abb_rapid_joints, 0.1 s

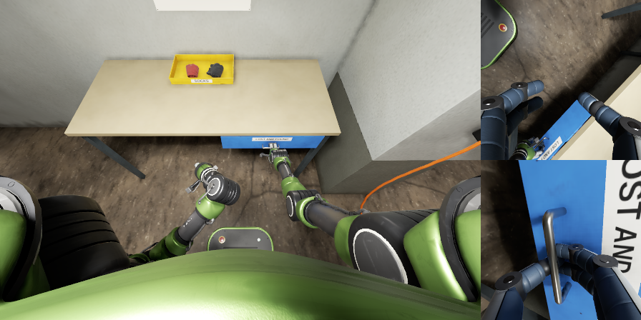R joints -3 17 46 -2 -40 4, 676 -197 697, 89 0 -46, 46 0 89, 0, tips 0 -4 142, 12 -1 143, -12 -1 142. L joints -47 -18 138 -62 -102 -117, 349 140 983, 26 22 -94, 72 60 34, 43, tips 0 31 145, 12 -29 147, -12 -30 147. Torso joints 658. Base. Head 0 63. Camera 93 -1 1644, 45 0 -89, 0 -100 0
T_ROB_R: MoveAbsJ [-3.2,16.7,46.1,-2.0,-40.1,4.5], vmax, fine, tool0;
T_ROB_R: g_MoveTo 0.0;
T_ROB_R: Set_thumb [0.0,-4.0,142.0];
T_ROB_R: Set_index [11.5,-1.4,142.8];
T_ROB_R: Set_middle [-11.5,-0.5,142.4];
T_ROB_L: MoveAbsJ [-47.2,-18.2,137.7,-62.3,-102.2,-117.3], vmax, fine, tool0;
T_ROB_L: g_MoveTo 42.9;
T_ROB_L: Set_thumb [0.0,30.6,145.4];
T_ROB_L: Set_index [11.5,-29.3,146.8];
T_ROB_L: Set_middle [-11.5,-29.6,146.7];
Set_torso [658.5];
Set_base [0.0,0.0,0.0];
Set_head [0.0,63.0];

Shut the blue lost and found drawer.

T_ROB_R: MoveAbsJ [-3.3,21.0,39.6,-2.1,-37.6,4.6], vmax, fine, tool0;
T_ROB_R: Set_thumb [0.0,12.1,132.9];
T_ROB_R: Set_index [11.5,-10.9,137.9];
T_ROB_R: Set_middle [-11.5,-8.3,138.2];
T_ROB_L: MoveAbsJ [-47.0,-18.1,137.6,-62.2,-102.1,-117.4], vmax, fine, tool0;
T_ROB_L: g_MoveTo 43.1;
T_ROB_L: Set_thumb [0.0,31.2,145.6];
T_ROB_L: Set_index [11.5,-29.4,146.7];
T_ROB_L: Set_middle [-11.5,-30.4,146.4];
Set_base [-0.1,0.0,0.0];
Set_head [0.1,63.0];
